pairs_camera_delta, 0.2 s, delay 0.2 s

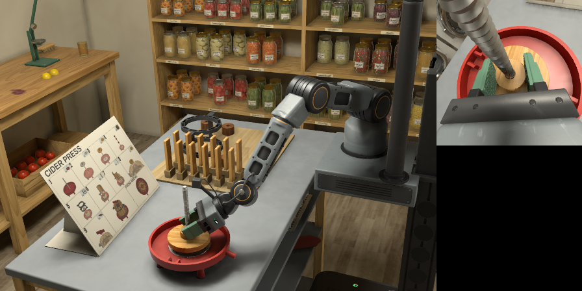R -87 231 1500, -85 52 9, -16 -42 89, 44. Base. Camera 971, -5 -90 -44

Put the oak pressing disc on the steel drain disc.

position x=+0 y=+0 z=+0 grip=+16 | base forward=+0 left=+0 turn_left=+0.0
